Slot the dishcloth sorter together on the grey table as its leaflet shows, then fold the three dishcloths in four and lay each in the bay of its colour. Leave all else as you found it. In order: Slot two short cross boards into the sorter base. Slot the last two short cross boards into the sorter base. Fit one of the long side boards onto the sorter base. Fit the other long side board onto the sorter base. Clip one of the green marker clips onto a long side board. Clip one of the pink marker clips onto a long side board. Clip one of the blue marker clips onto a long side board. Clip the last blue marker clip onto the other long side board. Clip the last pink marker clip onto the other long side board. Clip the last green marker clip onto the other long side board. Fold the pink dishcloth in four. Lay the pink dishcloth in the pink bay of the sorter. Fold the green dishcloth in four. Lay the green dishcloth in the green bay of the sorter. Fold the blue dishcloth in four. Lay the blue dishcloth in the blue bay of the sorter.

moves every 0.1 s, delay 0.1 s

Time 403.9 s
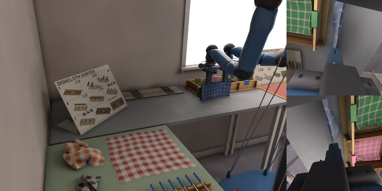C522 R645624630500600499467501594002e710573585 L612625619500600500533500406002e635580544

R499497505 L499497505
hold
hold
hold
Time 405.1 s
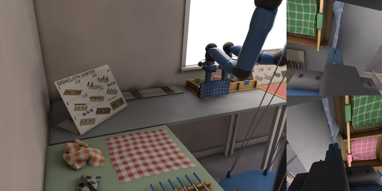C522 R644623632500600499466501594002e709573586 L612624620500600500533500406002e635580545

hold
hold
R501501498501500500500 L501500499
R502502496502500500500 L502502496501500500500
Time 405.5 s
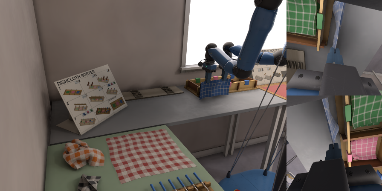C522 R645624632500600500466500594002e709573586 L612624620500600500533500406002e635580545

R503504493503500501500 L503505492503499501500
R504507489504500502500 L504506489504499502500
R505509486505500502500 L505508486505500502500
R506509484506500502500 L506509485505500502500
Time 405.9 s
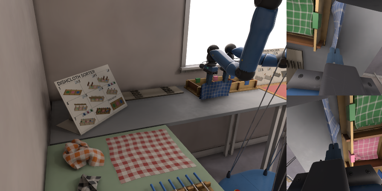C522 R646626628498600506467494594002e714576581 L614627616498600506534506406002e637582537

R506509484506500502500 L506509484506500502500
R506509484506500502500 L506508484506500502500
R506508484506500502500 L506508484506500502500
R506507484507500503500 L506508484507500503500
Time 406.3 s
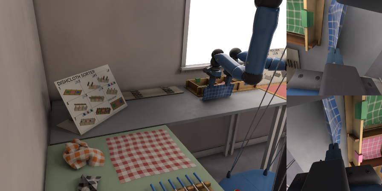C522 R649630621495599515467484593002e721579573 L616630609495599514533515407002e641582524

R506508484507500503500 L506508484507500503500
R506510484506500503500 L506509484507500503500
R505511485506500502500 L506511485507500502500
R505512486507500502500 L505512486507500502500
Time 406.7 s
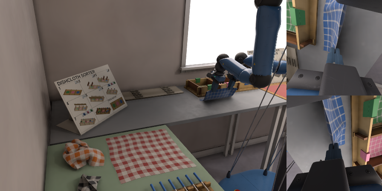C522 R651634614491596525468474591002e729581567 L619634602492597525533526409002e645581511

R505513487507500503500 L504513487507500503500
R505513487507500503500 L504513488507500503500
R504514489507500503500 L505514489507500502500
R504515490506500503500 L505515490506500502500
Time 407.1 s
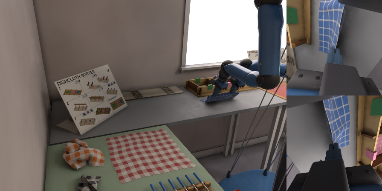C522 R653640608488593535469463587002e736582564 L620640597488593535532537412002e647578499

R504516491505500502500 L504516490506500502500
R503516491505500502500 L503516491505500502500
R502515493 L502515493503500501500
R502512495 L501512495
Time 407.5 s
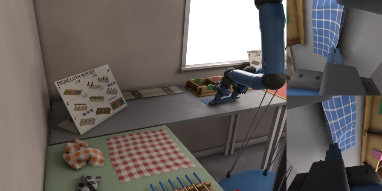C522 R654647604485590541470456585002e740582562 L622647593486590541530543415002e648576493

R501508497 L501508496
R501505498 L501504498
hold
hold
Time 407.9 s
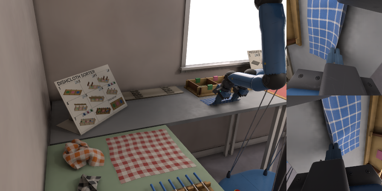C522 R655650604485590541470456585002e740582562 L622650592486590541531543415002e648576493

L500500500
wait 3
R500499499501500500510 L500499500500500501510
R500498499501500500522 L500498500500500501522
R500498499 L500497500
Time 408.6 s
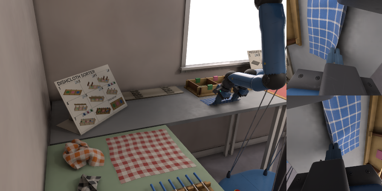C522 R655650603485590542470456585004e740582562 L622650592485590541530543415002e648576493

R500497500500499500526 L500497500501500500528
R500497500 L500498500
L500498500
hold
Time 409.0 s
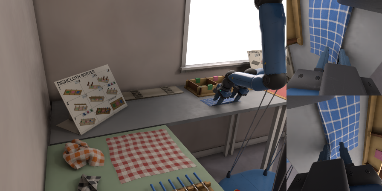C522 R655649603485590542470456584030e740582562 L622649592485590542530544416030e648576492

hold
hold
R500495499498500499500 L500499499499500500500
R500490499496501498500 L500497499
R500483500494501498500 L499494500498500500500
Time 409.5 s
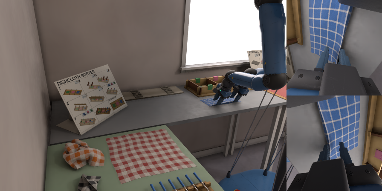C522 R655647603486591540469458585030e740582562 L622648592485590541530544415030e648576492

R499478501491502497500 L499493499497500499500
R497481503491506498500 L498491499497500499500
R495487504493511500500 L498490499497500499500
R494491505494514501500 L497490499496500498500
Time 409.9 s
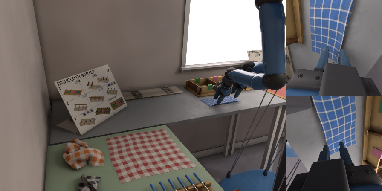C522 R654639604491595530474469592030e735582564 L621645591486592537531540414030e649576493

R494494505494514501500 L496490499496500498500
R494495505494514501500 L496491499496500499500
R493494504493514502500 L495493499496500499504
R493494505493514502500 L494494499496500498500
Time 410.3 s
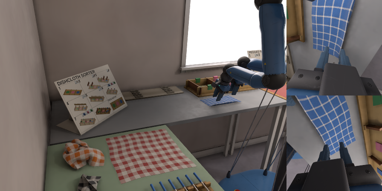C522 R651637606494597522496477597030e729581567 L620641591488594532531534411030e649577496

R493494505494514501500 L493495499496500498506
R494495504494514501500 L492496499496500499500
R494496503495514501503 L492496499496500499503
R494498501496514501500 L492496499496500499500
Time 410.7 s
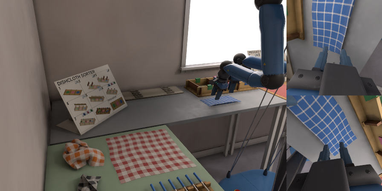C522 R648634608496599514517487598030e724580569 L617639590490596526532528409039e650578501

R494498500497514500505 L491497498496500499503
R494499500498515500500 L491497499497500498500
R493500499498515501500 L491497499496500498500
R494500499498515501500 L491497498496500499500
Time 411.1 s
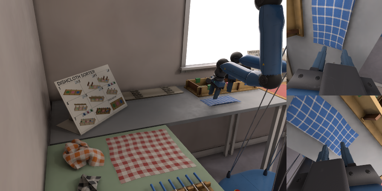C522 R645634608498599510541492591035e720579571 L612637590493598520533521408042e650580506

R495500499498515500504 L490497499496500499505
R494500499498515500500 L491497499496500499500
R494500499498515501500 L491497499496500499503
R494499499498515501500 L491497498496500499500
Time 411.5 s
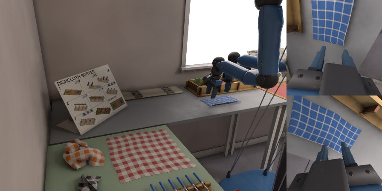C522 R643634608499600508559494581039e717578572 L609636590495599515533516407050e649581510

R494499500498515500504 L490496499496500499500
R494500499498515500500 L491497499496500499500
R494500499498515500500 L491497498496500498505
R494499499498515501500 L491497498496500498500
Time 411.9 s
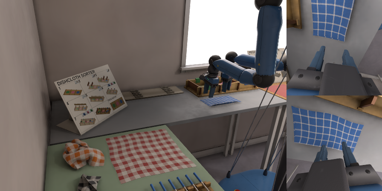C522 R640634607500600505576496565043e713577574 L605635589496600509533510406055e647582515

R494500499498515501505 L491497499496500499503
R494500499497515501500 L491497499496500499500
R494499499497514500500 L491497499496500499500
R495499500498512500500 L492497499497500499500
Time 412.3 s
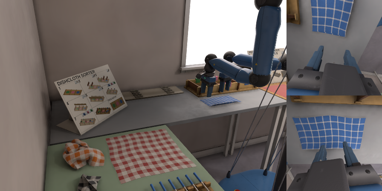C522 R637634607500600501589499546048e710576575 L600634588499600503533504406058e644582520

R496500500499510500500 L494497499498500499500
R498500499499507500500 L496498499
R499499499 L498499499499500500503
R500499500500501501500 L500500500499500500500
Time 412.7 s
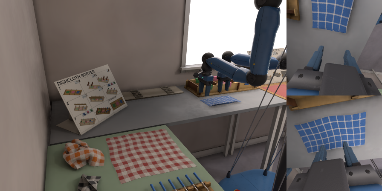C522 R636634607500600499594500534048e709575576 L598633588500600500533500406058e643582522

R500500500
hold
hold
hold
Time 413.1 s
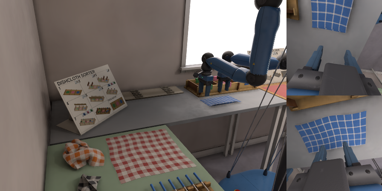C522 R636634607500600499594501533048e710575576 L598633588500600500533500406061e643582522

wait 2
R500502501
R500505501
R499510502
R499514503500499499500
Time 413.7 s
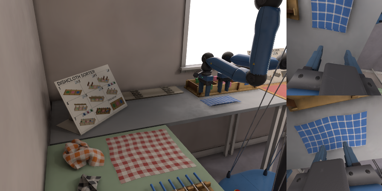C522 R636637608500600499594500534048e709575576 L598633588500600500533500406061e643582522

R500518504
R499521504501499500500
R499522503
R500520502
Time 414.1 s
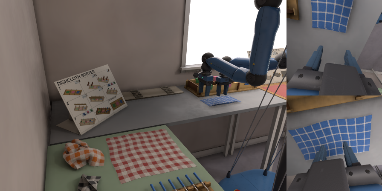C522 R635645609501600500594499535048e707574577 L598633588500600500533500406061e643582522

R500517502500499500500
R500514501
R500509500
R500505499
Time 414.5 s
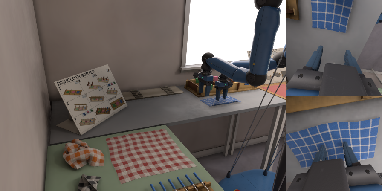C522 R635652610501600500593499536048e706573578 L598633588500600500533500406061e643582522

hold
R500500500
R500500500
hold
R500500500
R500501500
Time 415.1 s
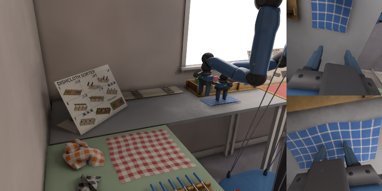C522 R635652609501600500593499536048e705573578 L598633588500600500533500406061e643582522

hold
R500501500
R500502500
hold
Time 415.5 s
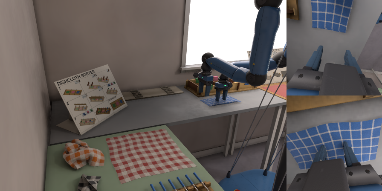C522 R635653609501600500593499536048e705573578 L598633588500600500533500406061e643582522

R500501500500500500496
hold
R500502500
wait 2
R501503500
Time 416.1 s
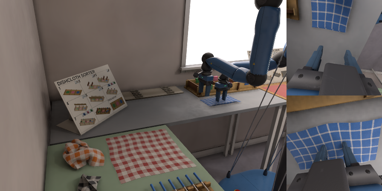C522 R635653609500600500593500536044e705573578 L598633588500600500533500406061e643582522

R501502500500500500496
hold
R501502500500500500495
R501503500
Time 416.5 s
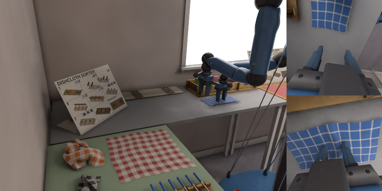C522 R635653610500600500593500536036e705573578 L598633588500600500533500406061e643582522

R501503500500500500496
R501502500
R501502500500500499495
hold
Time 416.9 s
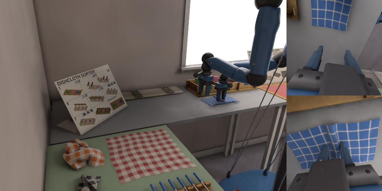C522 R635653610500600500593500536027e705573578 L598633588500600500533500406061e643582522

R501503499500500500496
hold
R501502500500500500496
hold
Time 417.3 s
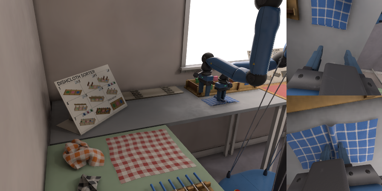C522 R635653610500600500593500536020e705573578 L598633588500600500533500406061e643582522

R501503500500500499495
hold
R501503499500500500496
hold
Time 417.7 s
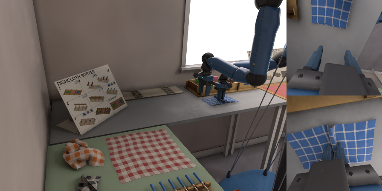C522 R635653610500600500593500536013e705573578 L598633588500600500533500406061e643582522

R502503500500500500496
hold
R501502499500500499496
hold
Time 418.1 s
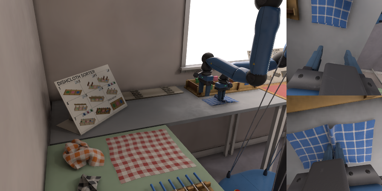C522 R635653610500600500593500536010e705573578 L598633588500600500533500406061e643582522

R501503500500500500495
hold
hold
hold
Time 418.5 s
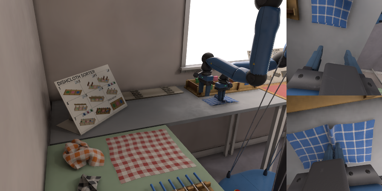C522 R635653610500600501593500536009e705573578 L598633588500600500533500406061e643582522

hold
hold
R500500500
hold
hold
hold
R500500500
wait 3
R500500500500500500510
R500500500500500500509
hold
hold
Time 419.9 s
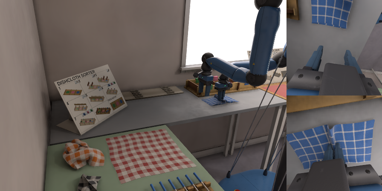C522 R635653610500600500593499536009e705573578 L598633588500600500533500406061e643582522

hold
hold
R500500500500500500508
hold
hold
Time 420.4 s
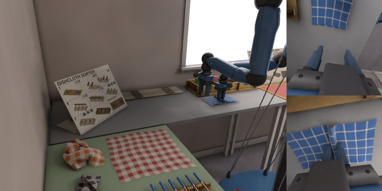C522 R635653610500600500593500536018e705573578 L598633588500600500533500406061e643582522

hold
hold
hold
R500500500500500500508
hold
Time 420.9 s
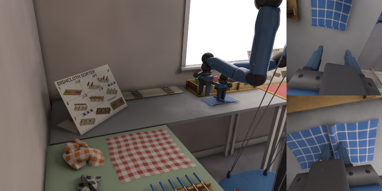C522 R635653610500600500593500536034e705573578 L598633588500600500533500406061e643582522

R500500500500500500508
hold
R500500500500500500506
hold
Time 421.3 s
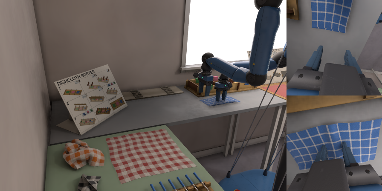C522 R635653610500600500593500536047e705573578 L598633588500600500533500406061e643582522

hold
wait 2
R501498499
R501496499
R499495499
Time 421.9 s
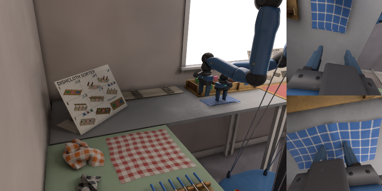C522 R635652610500600500593500536048e706573578 L598633588500600500533500406061e643582522

R498495499
R498497499
R498499499
hold
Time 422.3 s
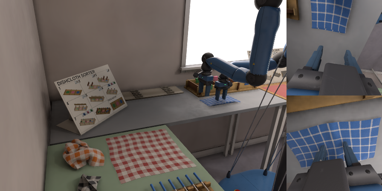C522 R634651609500600500593500536048e705573578 L598633588500600500533500406061e643582522

hold
hold
R499501500
R498502500
R498503499
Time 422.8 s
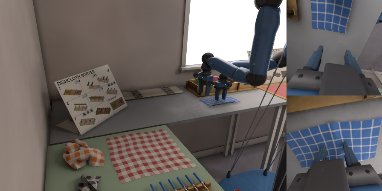C522 R634652609500600500593500536048e705573578 L598633588500600500533500406061e643582522

R498503499
hold
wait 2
R501500500
R501502500
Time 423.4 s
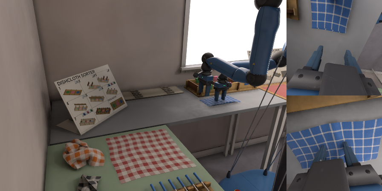C522 R633653609500600500593500536048e704572578 L598633588500600500533500406061e643582522

R500503500
R500503500499500500500
R500502500
hold
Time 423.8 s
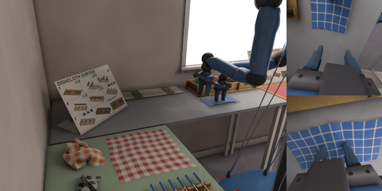C522 R633653609500600500593500536048e703572579 L598633588500600500533500406061e643582522

R500502500500500500496
hold
hold
hold
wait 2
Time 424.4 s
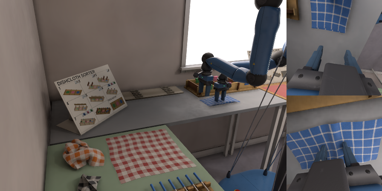C522 R633653609500600500593500536044e703572579 L598633588500600500533500406061e643582522

R501503500500500500496
hold
R501502500
hold
R501503500500500500495
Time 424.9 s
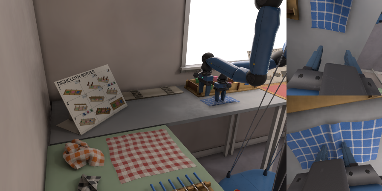C522 R633653609500600500593500536040e703572579 L598633588500600500533500406061e643582522

hold
hold
hold
R501502499500500500496
